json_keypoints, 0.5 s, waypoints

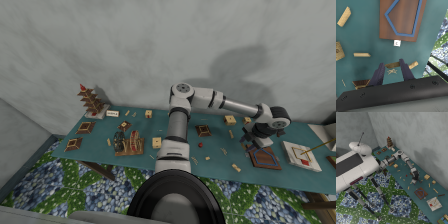R 564 -354 85, -1 1 -100, -94 -33 0, 41. Base. Camera 248 10 631, 67 9 -74, 13 -99 0
{"arm": {"points": [564.8, -354.6, 204.7, 592.7, -343.4, 84.7, 535.5, -363.6, 84.8]}, "base": [0.0, 0.0, 0.000]}

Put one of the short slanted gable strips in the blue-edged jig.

{"arm": {"points": [540.4, -442.9, 177.2, 568.6, -441.2, 57.0, 510.7, -443.0, 57.4]}}
